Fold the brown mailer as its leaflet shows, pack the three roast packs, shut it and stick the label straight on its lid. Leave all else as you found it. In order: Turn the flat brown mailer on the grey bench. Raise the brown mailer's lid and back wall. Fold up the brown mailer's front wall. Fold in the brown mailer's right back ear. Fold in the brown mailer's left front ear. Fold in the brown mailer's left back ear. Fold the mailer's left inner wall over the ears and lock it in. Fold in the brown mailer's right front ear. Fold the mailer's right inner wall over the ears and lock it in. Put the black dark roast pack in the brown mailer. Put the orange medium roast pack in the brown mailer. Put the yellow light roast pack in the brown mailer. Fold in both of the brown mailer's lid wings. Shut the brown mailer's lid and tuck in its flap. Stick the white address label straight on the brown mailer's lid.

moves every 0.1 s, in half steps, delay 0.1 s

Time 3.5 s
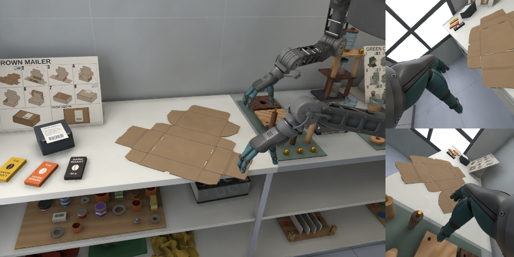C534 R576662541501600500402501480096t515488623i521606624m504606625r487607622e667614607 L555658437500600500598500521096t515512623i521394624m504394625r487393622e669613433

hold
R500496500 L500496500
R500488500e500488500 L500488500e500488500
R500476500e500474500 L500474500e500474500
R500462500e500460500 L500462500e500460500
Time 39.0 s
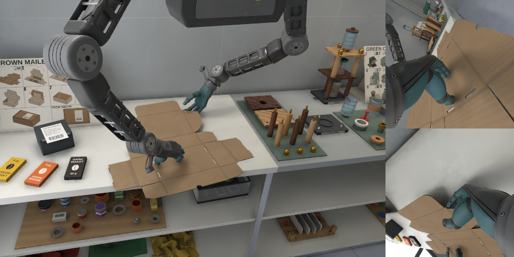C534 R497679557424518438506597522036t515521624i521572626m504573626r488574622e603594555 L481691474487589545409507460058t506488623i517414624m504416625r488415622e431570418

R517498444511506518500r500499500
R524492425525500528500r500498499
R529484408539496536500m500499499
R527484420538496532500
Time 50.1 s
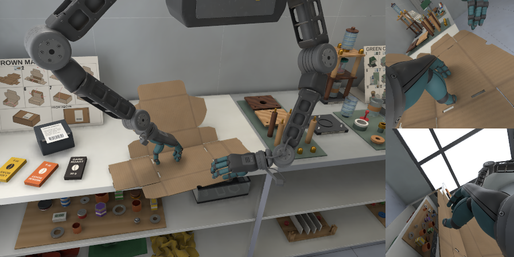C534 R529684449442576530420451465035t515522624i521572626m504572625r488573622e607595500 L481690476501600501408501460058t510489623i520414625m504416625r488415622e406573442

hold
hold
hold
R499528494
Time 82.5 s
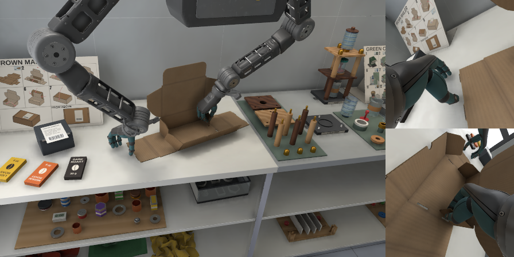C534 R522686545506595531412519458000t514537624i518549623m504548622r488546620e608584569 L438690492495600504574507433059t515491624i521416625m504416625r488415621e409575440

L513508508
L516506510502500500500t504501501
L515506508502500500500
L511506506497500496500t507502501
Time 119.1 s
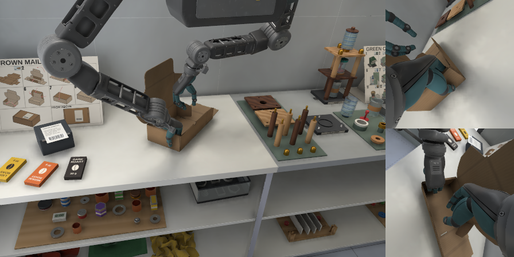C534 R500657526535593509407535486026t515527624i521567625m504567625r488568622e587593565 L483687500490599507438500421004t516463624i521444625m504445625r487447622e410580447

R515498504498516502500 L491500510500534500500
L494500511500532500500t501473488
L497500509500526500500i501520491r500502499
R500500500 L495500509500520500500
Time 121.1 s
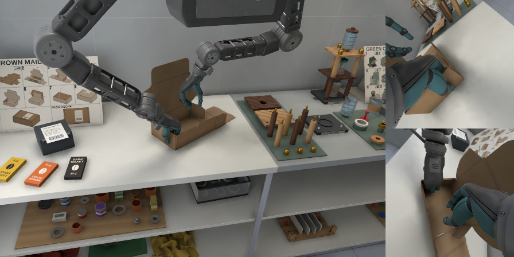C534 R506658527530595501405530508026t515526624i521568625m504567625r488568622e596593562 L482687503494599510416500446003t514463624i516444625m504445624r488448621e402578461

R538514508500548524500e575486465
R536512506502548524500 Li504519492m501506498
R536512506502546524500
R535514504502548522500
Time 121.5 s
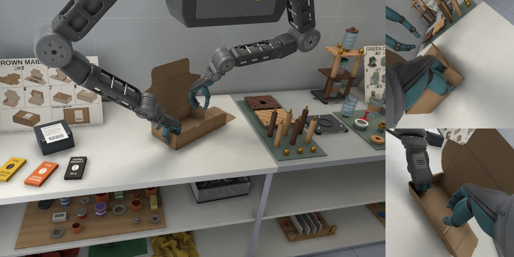C534 R513660528513599494409515539026t515526624i521568625m504567625r488568622e611591555 L482687503494599511416500446003t516463624i523444625m504446625r488449621e402578461

R536516506502548522500 Lt499471487i494516493
R531524505502546522500 Li493513495m500505498
R533548505501532516500
R533572503499516508500e511498482 Lt501472487i498517492m500506497
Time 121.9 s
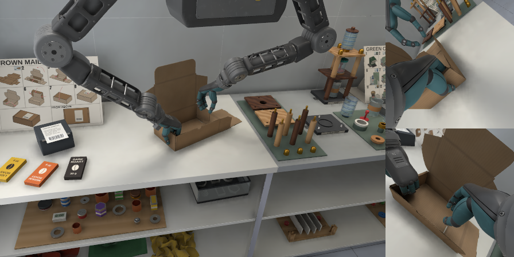C534 R519665529496600494425502566026t515526624i521568625m504567625r488568622e622588544 L482687503493599511416500446003t516463624i521444626m505445625r488447622e402578461

R523576502e495506493 Li499519491
R510562498e487512492
R508536488500502500500e494508487
R517514479502506500500e503502483 Lt497471487i492516493m500504498r500502499
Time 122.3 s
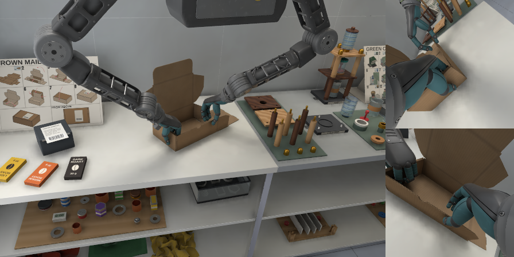C534 R523678528494600493428500569027t515525625i521568625m504567625r488568622e622589541 L482687503493599511416500446003t519465624i529445625m504447624r488449621e402578461

R521502470502512500500
R518500464500518500500 Li493517492
R514498465500522500500
R511498470500520500500
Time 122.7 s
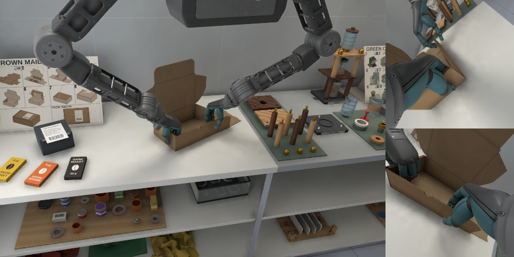C534 R527679522493600494435500576027t515526625i521568625m504567625r488568622e623589536 L482687503493599511416500446003t517464624i526445625m504446625r487448621e402578461

R508500476500516500500 Lr501505498
R506500485500510500500
R503500491
R501500496500502500500
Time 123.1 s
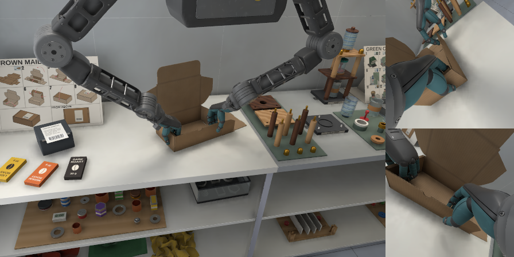C534 R529679518493600495443500582027t515526625i521568625m504567625r488568622e622590530 L482687503493599511416500446003t517465624i528447625m504446625r487446622e402578461

Li492517492r501506497
hold
hold
R497500507 L498496502t502478491i502513495m500504498r501505498
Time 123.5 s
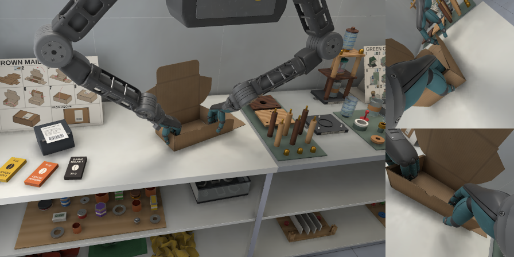C534 R529679518493600495443500582027t515526625i521568625m504568625r488568622e622590530 L482687503493599511416500446003t513464624i517446625m504445625r487446622e402578461

R498500514i500499501 L498488500t502492498i503505499m500502500r500502499
R506498521497502505500 L498470500t501501500i502499500m500499500r500499500e480482515
R518496523493504507500 L498456500t500503500i500497500m500497500r500497500e474476516
R531494529489508510500 L500466502t500505499i500495499m500495499r500496500e481482509
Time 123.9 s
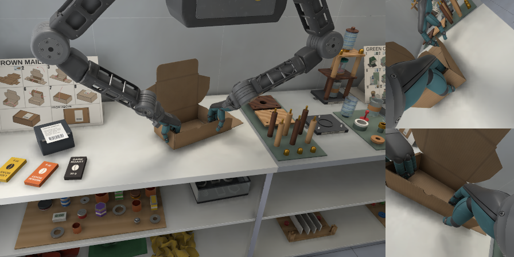C534 R529679521491599494444500583026t515526625i521567626m504568625r488568622e623590531 L482683503493599511416500446007t514466624i520444626m504444625r487445622e400577462

R538492534488510512500 L502484498t501516499i500481500m500488499r500487500e492492501
R544490535488512514500 L502482500498498498500t501520500i500478500m500484500r500482500e491490508
R544490533488512514500 L499466506498496498500t501515500i501484500m500486500e482480513
R544490531488512512500 L498448511496492499500t500506501m500488501r500490500
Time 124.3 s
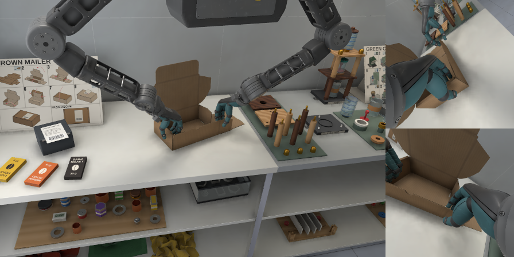C534 R537677527482598487450502587026t515526625i521567626m504568625r488568622e630583536 L482678503494599510416500445041t515483624i520424625m504429625r487429622e397574463

R543492529488510512500 L505442515495490497500r500493500
R539494526489508510500 L517452530495490495500e487490529
R528494520493506507500 L530470546495490495500m500499500e500510547
R514496512497504505500 L538492555495490497500
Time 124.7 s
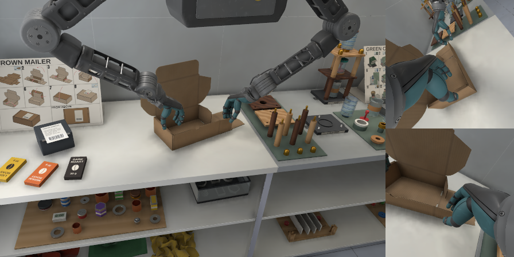C534 R544675532473595481456505589026t515526625i521567626m504568625r488568622e637574540 L484668507496600506420500440050t515486625i521421625m504421626r487421622e393570467

L537514551495490497500
L527540538495490497500
L513556530495490495500
R500500500 L505566517495490495500
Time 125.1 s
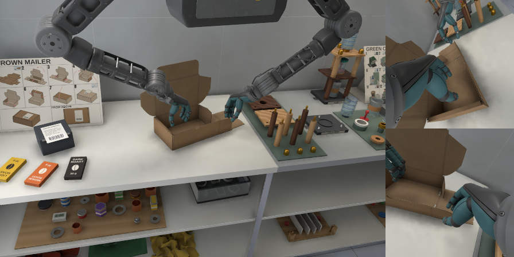C534 R546675533472594481457505590026t515526625i521567626m504568625r488568622e639573541 L490672517498600503425500434050t515486625i521421625m504421625r487420622e397576476

L502568510495492497500
L501566504498494498500
L500560502
L500546498
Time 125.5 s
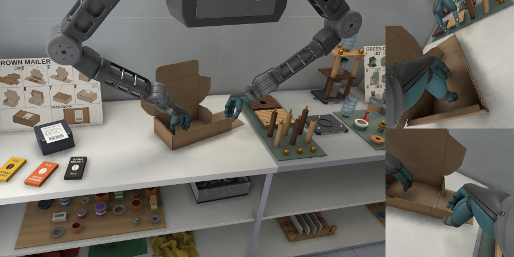C534 R546675533472594481457505590026t515526625i521567626m504568625r488568622e639573541 L491686519500600500428500430050t515486625i521421625m504421625r487420622e403583477

L497530496
L493522495
L488526490e508508485
L488528490e510508484
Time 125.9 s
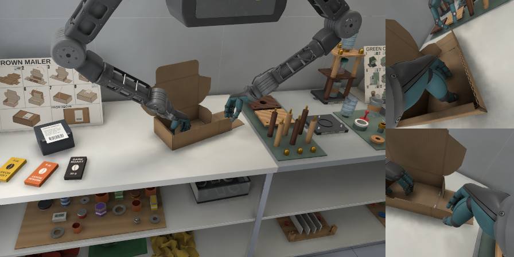C534 R546675533472594481457505590026t515526625i521567626m504568625r488568622e639572541 L491690518501600500428500431051t515486624i521421625m504420625r487420622e406585477

Lt501499500e510508484
hold
hold
L488528492500500502500m501502500
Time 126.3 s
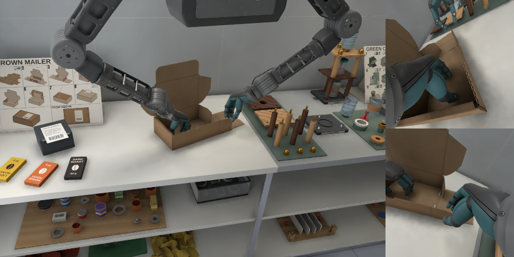C534 R546675534472594481457505590026t515526625i521567626m504568625r488568622e638573540 L491690518501600500428500431051t515486624i521420625m504419625r487420622e406585477

Lm501502501
R502498498 Li500502501
Lt500497500i500502500m500501500
Lt500493500i500504500
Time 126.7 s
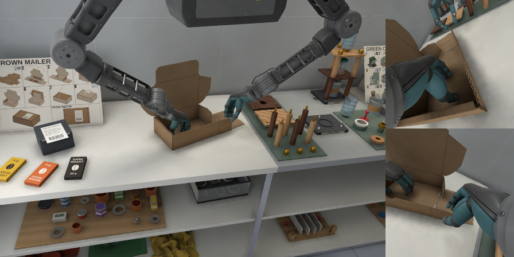C534 R545675534472594481457505590026t515526625i521567626m504568625r488568622e639573541 L491690518501600500428501431051t515486624i521420625m504420625r487420622e406585477

Lm500501500
hold
Li500504500
R501502504500502500500t500489500i500512499m500511500r500511500
R498508512498506498500t500477500i500523500m500518501r500520500 Lt500495500
R497518519498510498500t500468500i500532500m500526502r500531500
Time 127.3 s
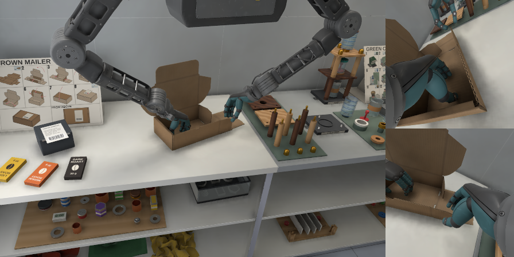C534 R545675535472594481458506591048t515516625i521579626m504578626r488579622e638573541 L491690518501600500428501431051t515485624i521420625m504419625r487420622e406585477

R495530519498510498500t500473499i500527499m500527500r500528500
R493532521498510498500t500484498m500520499
R489524530498512498500t500494498r500507499e481518509
R484512539495514497500
